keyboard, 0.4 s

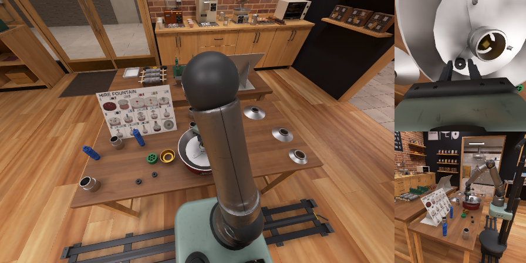R 27 611 460, 0 100 -1, -56 -1 -83, 36. Base. Camera 710, 0 77 64, 100 0 0

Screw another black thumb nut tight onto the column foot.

> a7 r34 s5 q11
